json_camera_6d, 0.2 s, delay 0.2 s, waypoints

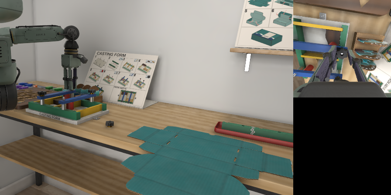R -364 -60 1172, -5 97 22, 35 -18 92, 32. Base. Camera 1173, 6 -97 -22
{"arm": {"position": [-0.364, -0.060, 1.172], "rotation": [-0.936, -0.125, 0.330, 0.349, -0.184, 0.919], "gripper": 0.032}, "base": [0.000, 0.000, 0.000]}

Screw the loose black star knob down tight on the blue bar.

{"arm": {"position": [-0.364, -0.060, 1.172], "rotation": [-0.847, -0.159, 0.507, 0.529, -0.155, 0.835], "gripper": 0.001}, "base": [0.000, 0.001, 0.000]}
